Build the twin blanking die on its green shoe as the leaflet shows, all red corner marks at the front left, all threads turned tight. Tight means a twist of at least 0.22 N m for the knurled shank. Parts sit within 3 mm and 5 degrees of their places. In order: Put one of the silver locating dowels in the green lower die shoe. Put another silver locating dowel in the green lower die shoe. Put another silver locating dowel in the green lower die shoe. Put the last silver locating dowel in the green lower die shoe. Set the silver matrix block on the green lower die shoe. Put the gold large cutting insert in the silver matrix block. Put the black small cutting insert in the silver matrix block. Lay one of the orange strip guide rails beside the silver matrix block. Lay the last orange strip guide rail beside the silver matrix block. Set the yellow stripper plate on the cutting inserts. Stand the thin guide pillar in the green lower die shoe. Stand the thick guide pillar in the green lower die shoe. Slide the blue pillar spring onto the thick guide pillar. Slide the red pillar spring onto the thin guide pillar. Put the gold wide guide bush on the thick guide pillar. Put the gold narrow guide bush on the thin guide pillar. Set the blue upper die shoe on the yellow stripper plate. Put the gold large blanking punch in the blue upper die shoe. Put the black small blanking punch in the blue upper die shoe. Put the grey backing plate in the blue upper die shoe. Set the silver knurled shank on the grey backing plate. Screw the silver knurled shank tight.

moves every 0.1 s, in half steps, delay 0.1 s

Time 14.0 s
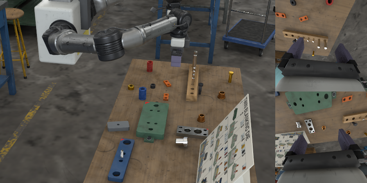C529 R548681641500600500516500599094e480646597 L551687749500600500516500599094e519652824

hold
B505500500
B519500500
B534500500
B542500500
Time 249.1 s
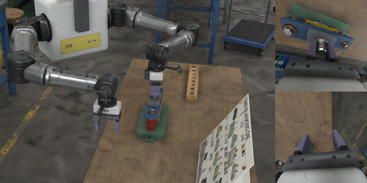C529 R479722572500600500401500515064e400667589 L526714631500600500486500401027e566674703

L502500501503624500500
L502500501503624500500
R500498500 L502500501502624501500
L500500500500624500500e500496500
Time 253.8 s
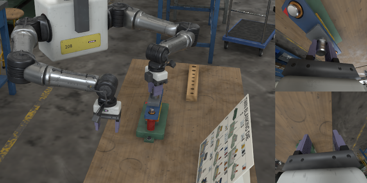C529 R479722572500600500401500515064e400667589 L526714631500600501547501412027e566674702

L500500500500602500500
L500500500500602503500
L500500500500600503500
L500500500500600500500
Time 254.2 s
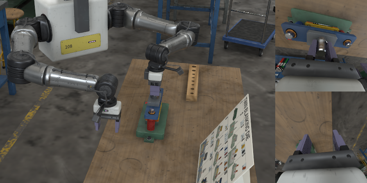C529 R479722572500600500401500515064e400667589 L526714631500600501476501403027e566673702

L500500500500594500500
L500500500502582501500e500496500
L500500500500566500500
L502500501500552500500
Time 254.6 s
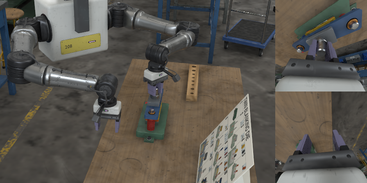C529 R479722572500600500401500515064e400667589 L526714631500600500421501439027e566673702

L502500501502542501500
L500500503502538501500
L500500503500532500500
L500500503500526500500
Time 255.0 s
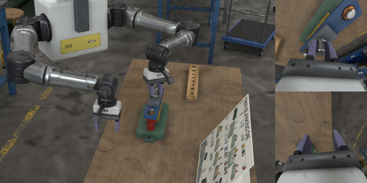C529 R479722572500600500401500515064e400667589 L526714631500600500406500466028e566673702

L502500501500516500500
hold
L501500498500504500500
hold
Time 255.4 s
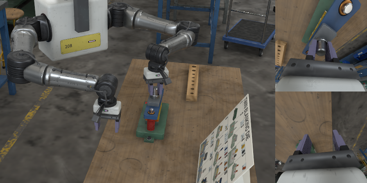C529 R479722572500600500401500515064e400667589 L526714631500600500403500476028e566673702

hold
L502500501500502500516
hold
hold
hold
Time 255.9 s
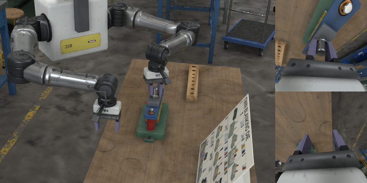C529 R479722572500600500401500515064e400667589 L526714631500600500403500477027e566673703

hold
L498500499500502500500
hold
hold
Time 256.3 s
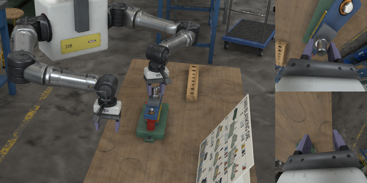C529 R479722572500600500401500515064e400667589 L527714631500600500403500478044e566673703

L500482500
L501450498e501468498
L517432508500500500540
L541432525500500500540
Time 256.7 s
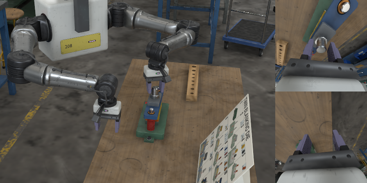C529 R479722572500600500401500515064e400667589 L526710631500600500402500478044e566671702

L560446540500500500540
L567460544500500500540
L560472538500500500540
L543482527500500500534
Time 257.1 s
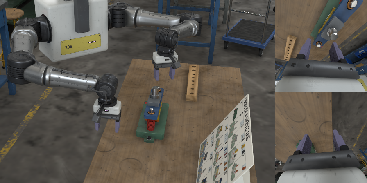C529 R480722572500600500401500515064e400667589 L537698638500600500402500478060e570665712

L525490517
hold
hold
hold
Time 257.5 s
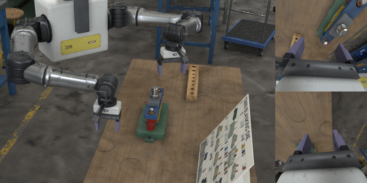C529 R479722572500600500401500515064e400667589 L543696642500600500402500478094e572664717

hold
hold
hold
hold
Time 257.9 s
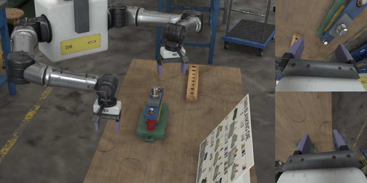C529 R479722572500600500401500515064e400667589 L543696642500600500402500478094e572664717

hold
hold
hold
hold
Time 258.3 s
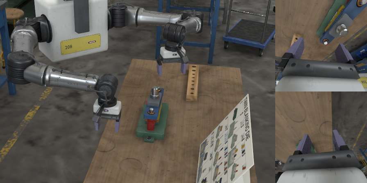C529 R479722572500600500401500515064e400667589 L543696642500600500402500478094e572664717

done
